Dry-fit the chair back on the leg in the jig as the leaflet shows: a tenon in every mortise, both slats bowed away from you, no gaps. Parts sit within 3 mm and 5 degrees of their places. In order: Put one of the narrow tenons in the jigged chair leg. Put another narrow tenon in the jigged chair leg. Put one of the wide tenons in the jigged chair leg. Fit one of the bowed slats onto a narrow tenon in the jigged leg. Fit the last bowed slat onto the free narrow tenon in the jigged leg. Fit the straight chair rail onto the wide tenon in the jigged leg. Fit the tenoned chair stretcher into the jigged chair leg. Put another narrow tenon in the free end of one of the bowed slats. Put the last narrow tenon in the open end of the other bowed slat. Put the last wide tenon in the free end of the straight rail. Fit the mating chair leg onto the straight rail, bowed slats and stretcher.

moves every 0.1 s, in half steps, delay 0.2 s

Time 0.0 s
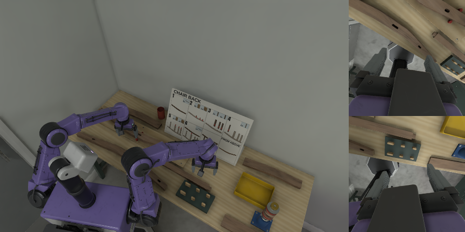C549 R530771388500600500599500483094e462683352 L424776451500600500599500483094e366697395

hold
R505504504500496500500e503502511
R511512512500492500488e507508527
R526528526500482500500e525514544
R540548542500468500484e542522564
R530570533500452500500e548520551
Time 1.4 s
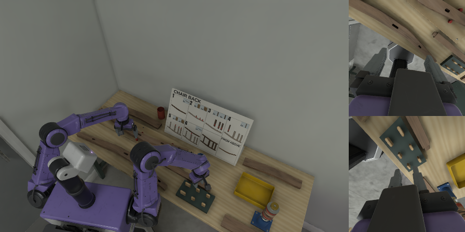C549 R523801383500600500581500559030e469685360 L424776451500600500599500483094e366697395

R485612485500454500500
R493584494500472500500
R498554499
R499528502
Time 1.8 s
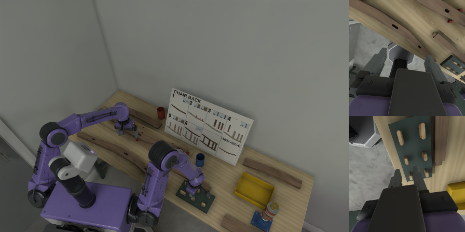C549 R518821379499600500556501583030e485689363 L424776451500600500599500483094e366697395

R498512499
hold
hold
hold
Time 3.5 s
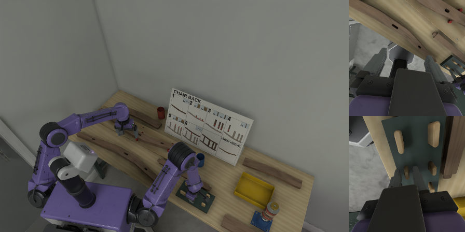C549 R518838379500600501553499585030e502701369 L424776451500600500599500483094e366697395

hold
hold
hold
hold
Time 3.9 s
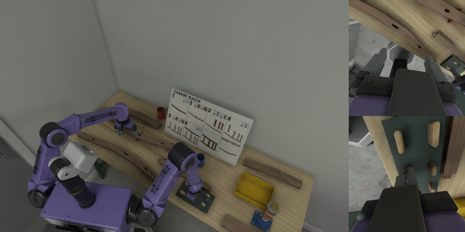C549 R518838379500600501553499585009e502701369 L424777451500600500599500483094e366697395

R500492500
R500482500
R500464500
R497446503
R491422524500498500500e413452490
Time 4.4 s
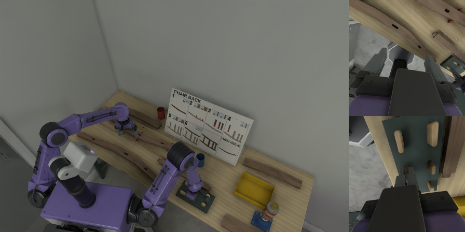C549 R518836379500600501553499585009e501700369 L424777451500600500599500483094e366697395

R485406552500496500500
R476414591500494500500
R468434620500492500500
R463458639499490502500
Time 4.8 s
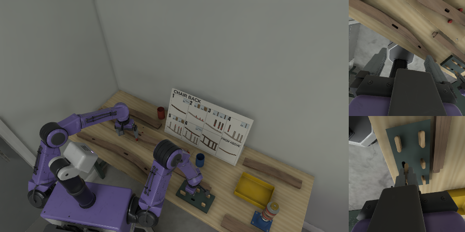C549 R516821387501600501551499586009e483691367 L424776451500600500599500483094e366697395

R462472647499490502500
R462480649499490502500e453532555
R460482649500490500500e459538555
R458484648502488501500e468542555
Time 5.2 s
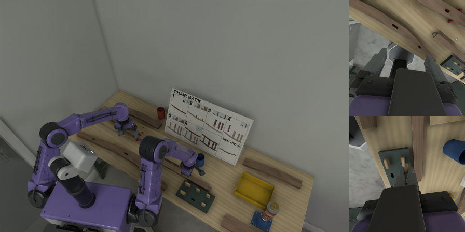C549 R511814411501600500547500589009e472694375 L424777451500600500599500483094e366697395

R458484650502490501500e477546554
R459484651502490501500e484552556
R459488651502490501500e492560558
R461498651502490501500e500572560
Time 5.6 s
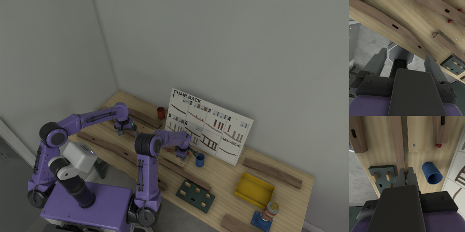C549 R505812433501600500542500591009e468699382 L424776451500600500599500483094e366697395

R462514643502490501500e507584564
R470544614502492501500e510588559
R480566579
R490566543
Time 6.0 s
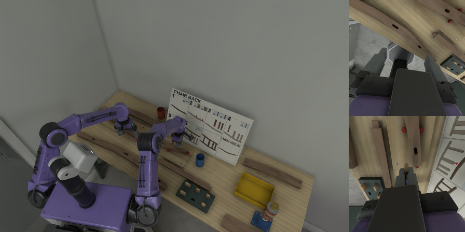C549 R497813460501600499535500594009e467715395 L424776451500600500599500483094e366697395

R495546517
R499524504
hold
hold
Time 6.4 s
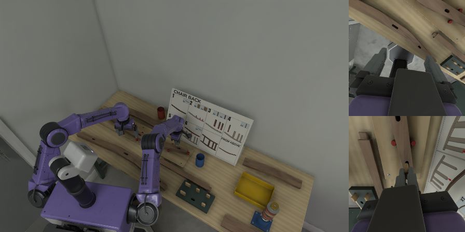C549 R496822466500600500535500594009e469722399 L424777451500600500599500483094e366697395

hold
R509516498
R516528496
R514526496
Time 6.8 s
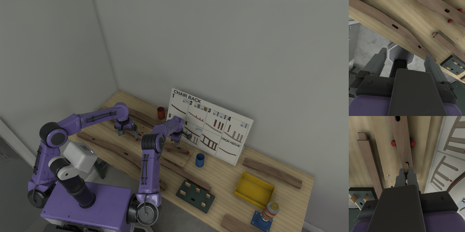C549 R496823466500600501535499594009e469723400 L424777451500600500599500483094e366697395

R509514498
hold
hold
hold
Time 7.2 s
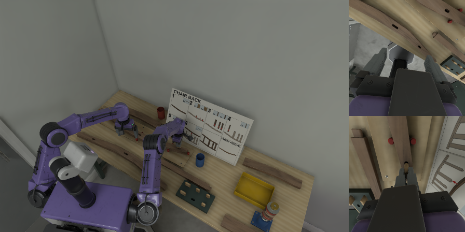C549 R498826465500600501535499594009e470725400 L424777451500600500599500483094e366697395

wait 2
R498502499
R498508499
R498512499
R500514500
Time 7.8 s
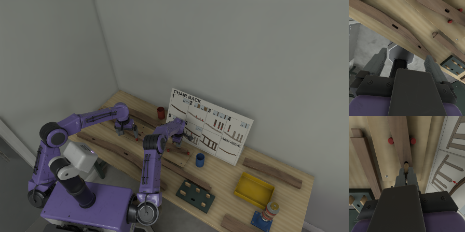C549 R498826465500600501535499594009e470725400 L424777451500600500599500483094e366697395

R500514500
R500514500
R500514500
R500514500
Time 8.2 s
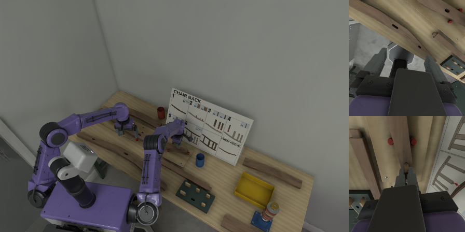C549 R498829465500600501535499594009e471727401 L424777451500600500599500483094e366697395

R501514498
R501514498
R501514498
R500514500
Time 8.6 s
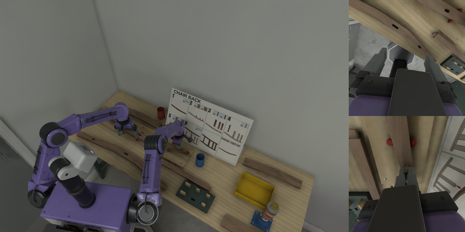C549 R498831465500600501535499594009e471728401 L424776451500600500599500483094e366697395

R500514500
R500514500
R500512500
hold
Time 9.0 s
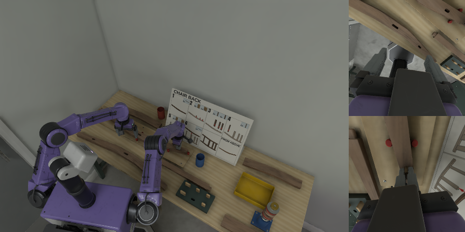C549 R498833465500600501535499594009e471730402 L424776451500600500599500483094e366697395

hold
hold
R500506500
R500500500500498500519
R498498499
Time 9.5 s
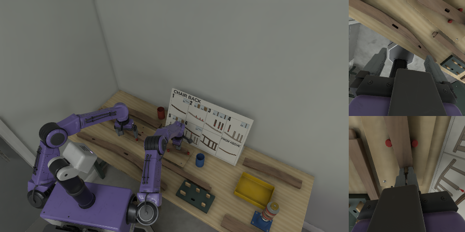C549 R498833465501600501535499594009e471730402 L424776450500600500599500483094e366697395

hold
hold
hold
hold
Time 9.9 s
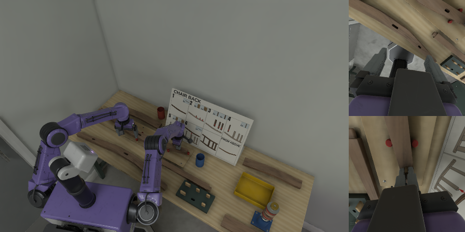C549 R498833465501600501534499594017e471729402 L424777451500600500599500483094e366697395

R500500500
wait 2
R500492500
R500482500
R500464500
R502446494e489466488
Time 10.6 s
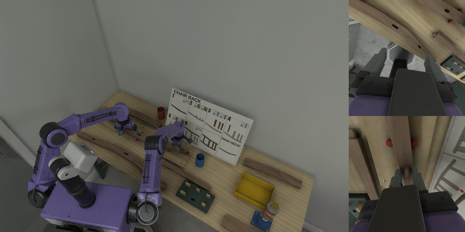C549 R498833465501600501534499594028e471728402 L424776451500600500599500483094e366697395

R510424474500502500500
R520410445500504500500
R532422409500506500500
R542444381500508500500
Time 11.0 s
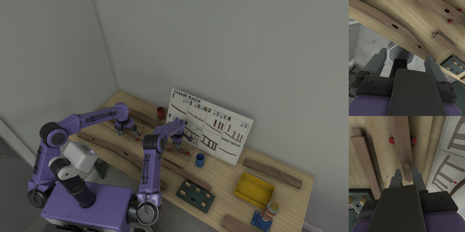C549 R499823463501600501534499594028e469719398 L424777451500600500599500483094e366697395

R549470364498508501500e507420440
R552484359498508501500
R553492355498508501500
R554496353498508501500
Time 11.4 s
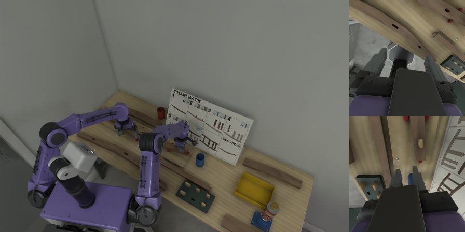C549 R506814443501600502539498592028e470704387 L424776451500600500599500483094e366697395

R554496353498510499500e527452441
R552498353498510499505e527460441
R552496355498510499500e529464442
R552498355498508501500e535468441
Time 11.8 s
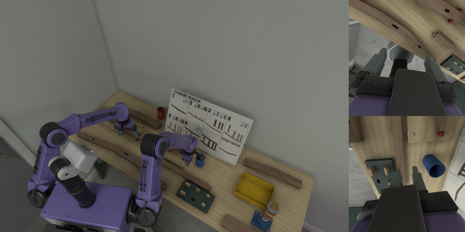C549 R515812419500600501543499590028e475695376 L424776451500600500599500483094e366697395

R553498355498508501497e540472441
R553504355498508501500
R550518358498508499500
R548536368498508499500
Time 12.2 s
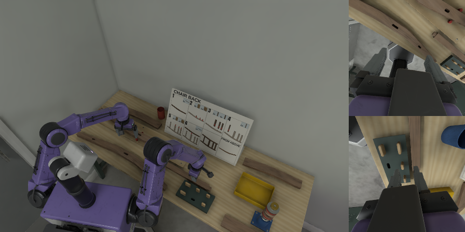C549 R524812394500600501548499588030e482690365 L424776451500600500599500483094e366697395

R535558398
R523574432496504499500
R512566464
R507546483
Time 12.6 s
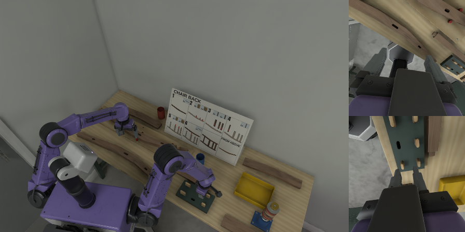C549 R532818373499600501552499586030e495691359 L424776451500600500599500483094e366697395

R502522494
hold
hold
hold
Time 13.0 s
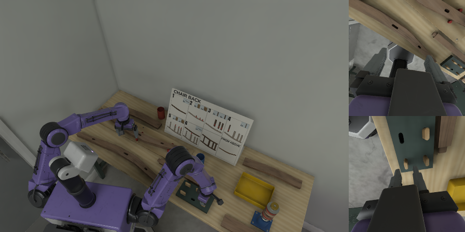C549 R533826370500600500552500585030e500695360 L424777451500600500599500483094e366697395

hold
R500518500
R498536499502502501500
R498546499
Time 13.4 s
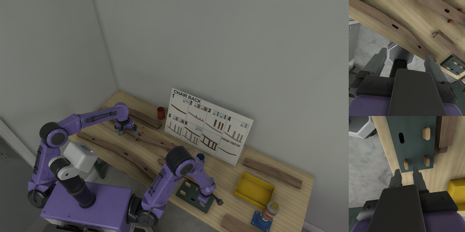C549 R533827370500600500552500585030e501695360 L424777451500600500599500483094e366697395

R500544500
R500540500
R498536499
R498524499
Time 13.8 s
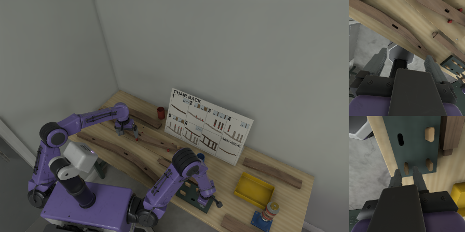C549 R533835370499600500553500585030e508700361 L424777451500600500599500483094e366697395

hold
hold
hold
R500500500500500500470
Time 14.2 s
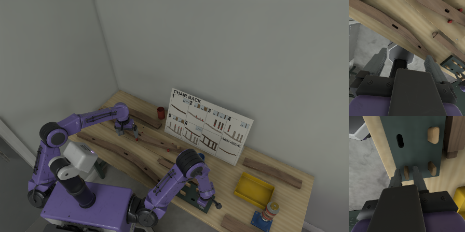C549 R533838370500600500553500585030e510702362 L424776451500600500599500483094e366697395

R500500500
hold
hold
hold
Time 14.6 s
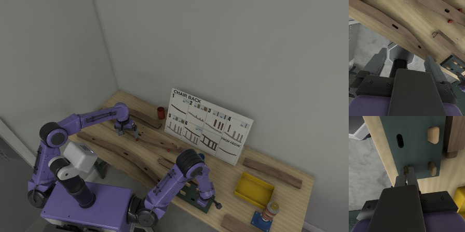C549 R533838370500600500553500585009e510702362 L424776451500600500599500483094e366697395

hold
R500492500
R500482500
R500462500
R497442503501502498500e448458494
R492412523507512496500e419440483
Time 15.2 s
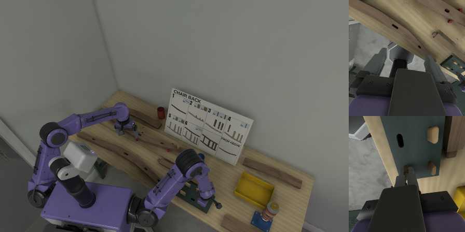C549 R533836370500600500553500585009e508700361 L424777451500600500599500483094e366697395

R484392549514524494500
R471396587526538491500
R462418614532550488500
R461446624537568488500
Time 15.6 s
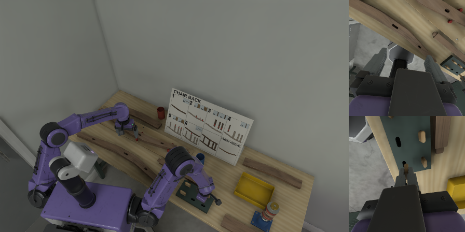C549 R531821375503600506560493580009e492690358 L424777451500600500599500483094e366697395

R464466621540582492500
R466480613542596499500
R465486609545604504500
R464490604545608511500
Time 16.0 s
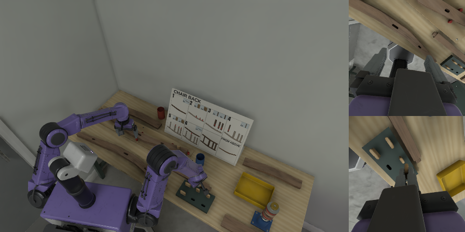C549 R525812396516596522585475546009e482686358 L424777451500600500599500483094e366697395

R463494602544608514500
R459496601542604520500e483514537
R455496600541600524500e480516540
R452498597537592529500e508516529
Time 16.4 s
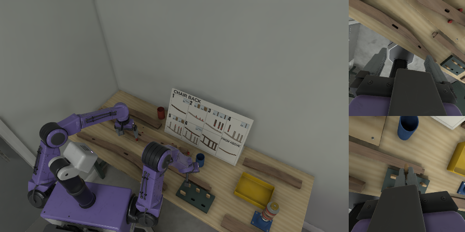C549 R519810414529590532595477479009e477688364 L424776451500600500599500483094e366697395

R449498592533586532500e533518524
R442500596526584539500e563524520
R434502602520584545500e571536526
R424506607511580549500
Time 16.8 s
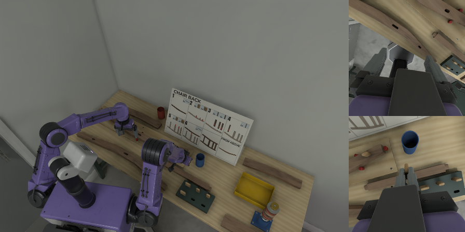C549 R511810430533588534571501429009e481691369 L424776451500600500599500483094e366697395

R414508607502574551500
R406510606492570550500
R400510603484566548500
R398514604478564540500e487590592
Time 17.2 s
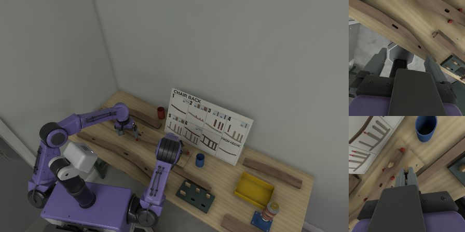C549 R498811449522594526527519406009e492701377 L424777451500600500599500483094e366697395

R396520604476562533500e453600599
R401536594476556525500e434606594
R415552580482550518500
R441554554489536509500
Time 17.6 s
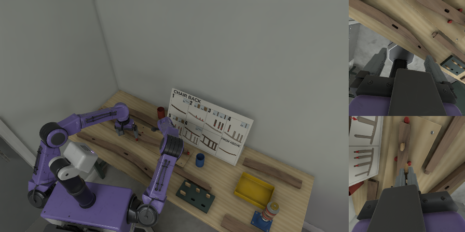C549 R481813466506600507485508401009e487718393 L424777451500600500599500483094e366697395

R472546527
R491528510
hold
hold
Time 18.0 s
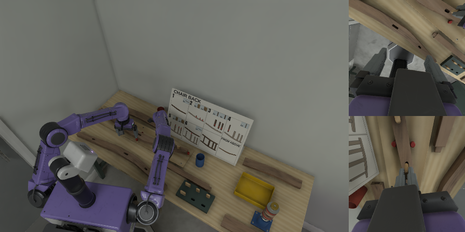C549 R471822475500600499465499406009e481730401 L424777451500600500599500483094e366697395

hold
R500504500
R493516502
R484526504
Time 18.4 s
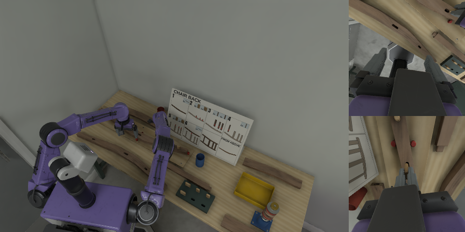C549 R471822475501600500465500406009e480730401 L424777451500600500599500483094e366697395

R484524504
hold
hold
hold
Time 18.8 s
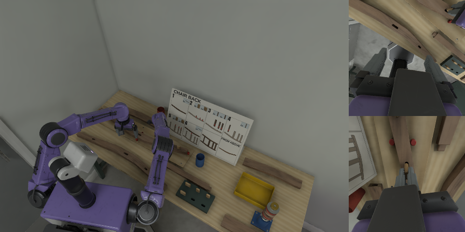C549 R469826476501600500465500406009e479733402 L424777451500600500599500483094e366697395

R501500498
hold
hold
R502502501
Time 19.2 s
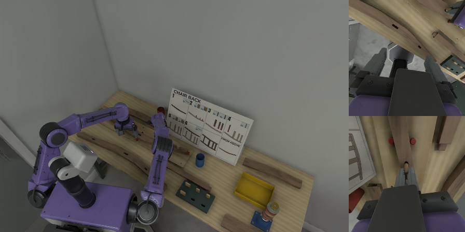C549 R469826476501600500465500406009e479733402 L424776451500600500599500483094e366697395

R502504501
R500508500
R500510500
R500514500
R500514500
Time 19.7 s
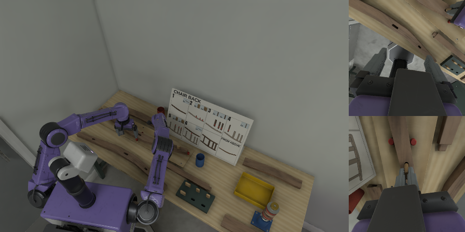C549 R469827476501600500465500406009e479734402 L424776451500600500599500483094e366697395

R500514500
R500514500
R500514500
R500514500
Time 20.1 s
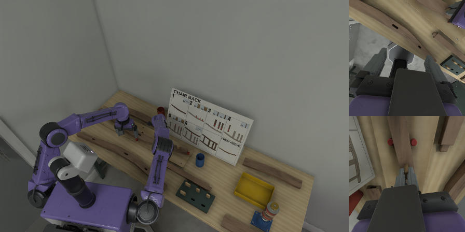C549 R469830476501600500465500406009e479736403 L424776451500600500599500483094e366697395

R500514500
R500514500
R500514500
R500514500
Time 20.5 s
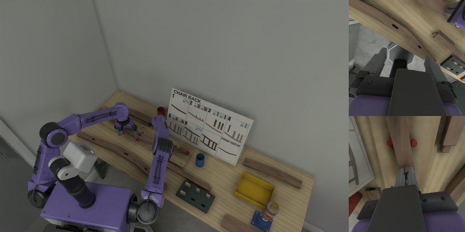C549 R469832476501600500465500406009e479737403 L424776451500600500599500483094e366697395

R500514500
R500514500
hold
R501502502
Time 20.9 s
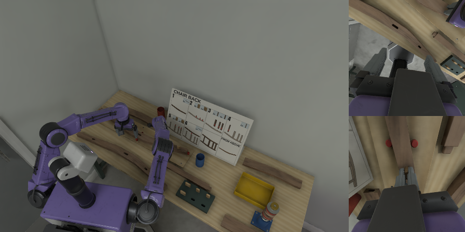C549 R469834476501600500465501406009e479738403 L424776450500600500599500483094e366697395

R500502500
hold
hold
hold
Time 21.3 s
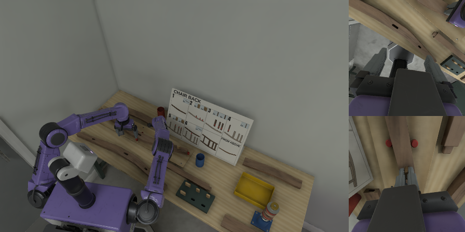C549 R469833476501600500465500406009e479738403 L424777451500600500599500483094e366697395

hold
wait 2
R500502500500500500519
hold
hold
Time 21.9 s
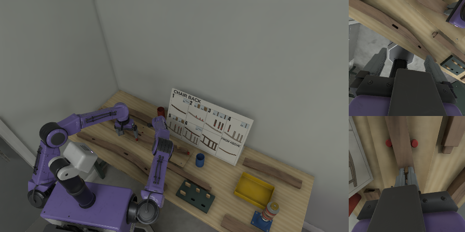C549 R469834476501600500465500406013e479738403 L424776451500600500599500483094e366697395

hold
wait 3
R500492500
R500482500
R500464500
